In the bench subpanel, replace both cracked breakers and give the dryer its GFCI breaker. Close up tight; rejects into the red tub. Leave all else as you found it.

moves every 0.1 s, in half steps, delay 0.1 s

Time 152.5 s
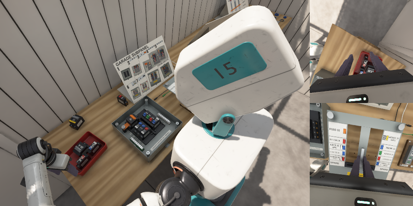C553 R560689434500600500569500573012e634633428 L402693305500600500400500509066e441634241

hold
hold
B500500497
B500500489
B500500478
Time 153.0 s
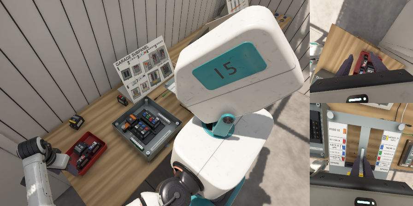C553 R561689434500600500569500573012e635633428 L402693306500600500400500509066e440634242

R502492499 B500500467
L501500502 B500500457
R502492499 B500500448
R502494499 B500500439
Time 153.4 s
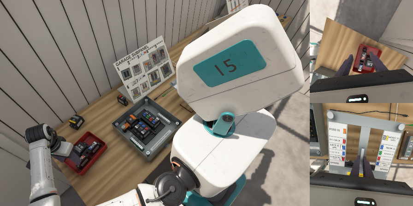C553 R570689434500600500574500567012e646633420 L402693318500600500401500517066e434634253

B500500432
B500500428
R501492497 L500498500 B500500425
B500500423
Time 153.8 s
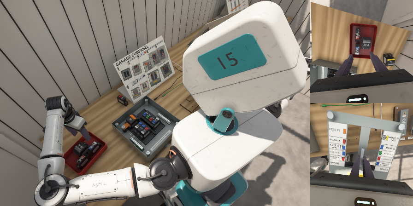C553 R597689429500600500587500549012e666634400 L408693353500600500407500538066e425634280

B500500423
R500492500 B500500425
B500500428
B500500433
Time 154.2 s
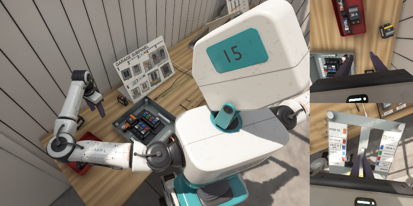C553 R624689417500600500596500527012e685634373 L422693388500600500419500558066e422634313

B500500441
B500500449
R497492500 B500500458
L499502497 B500500468
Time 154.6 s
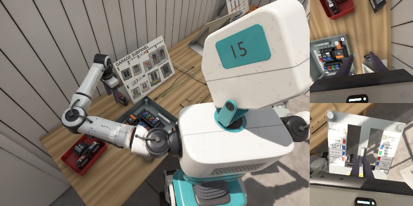C553 R643689403500600500600500509012e694634349 L439693412500600500431500572066e425634339

L498502496 B500500479
R497492501 B500500491
L497500498
hold
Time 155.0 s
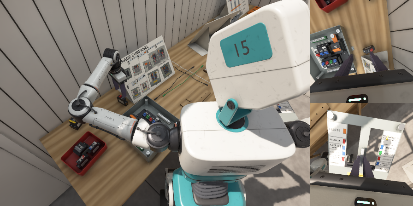C553 R649689397500600500600500502012e696633340 L446693420500600500436500577066e427634348

R498494499
hold
hold
hold
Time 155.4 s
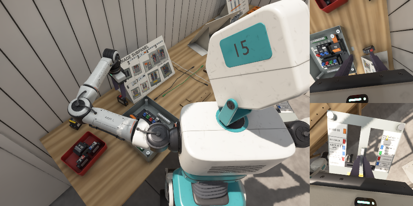C553 R649689398500600500600500502012e696633341 L446693420500600500436500577066e427634347

L488502493500506500500
L473506487500512500500
L454510479500520500500
L435514473500528500500
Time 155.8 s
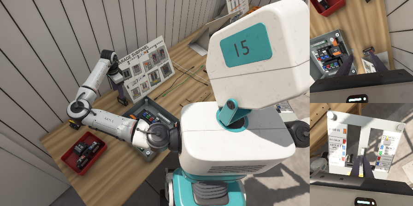C553 R649689398500600500600500502012e696633340 L443693419500600500440500580066e427634345

L417518464500536500500
L406520460500542500500
L401520457500544500500
L399522456500546500500
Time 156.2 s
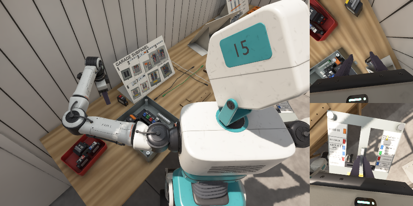C553 R649689398500600500600500502012e696633340 L423698411501600500467500594066e424637336

L399522456500546500500
L401522457499546502500
L401522457499546502500
L401522457501546503500
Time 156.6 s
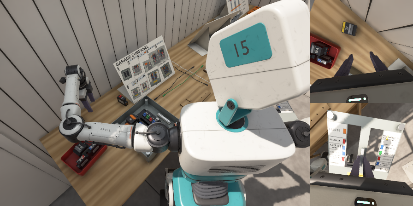C553 R649689398500600500600500502012e696633340 L401702401501600500501500600066e423638330

L404524459502544501500
L413526463500540500500
L431528471499532502500
L450528479500522504500
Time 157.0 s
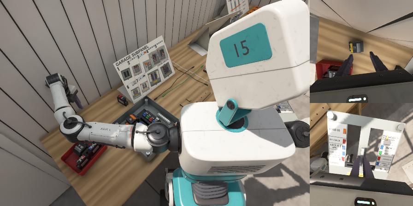C553 R649689398500600500600500502012e696633340 L381708393501600500531499595066e423639330

L472524489501512503500
L487518495500506500500
L496510500
hold
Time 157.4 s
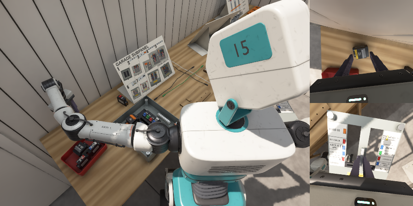C553 R649689398500600500600500502012e696633340 L376712390501600500539500592066e423640333

hold
L498500499
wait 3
L500504500
L500508500
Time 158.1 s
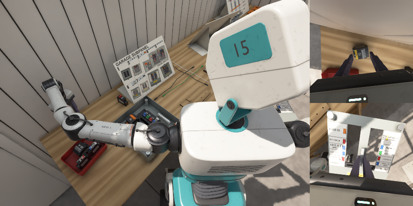C553 R649689398500600500600500502012e696633340 L376712390500600500539500592066e423640333

L499512497
L497514496
L497518496
L497522496
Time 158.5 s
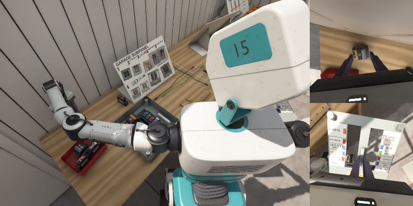C553 R649689398500600500600500502012e696633340 L376715390500600500539500592066e423640333

L497522496501498503500
L498518499
L498512499500500500500
L498508499
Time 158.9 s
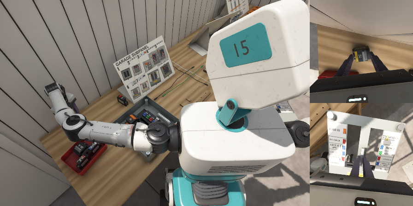C553 R649689398500600500600500502012e696633340 L376719390499600500539500592066e423641332

hold
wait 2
L500500500500500500460
L498500499500500500460
L499500497500500500460
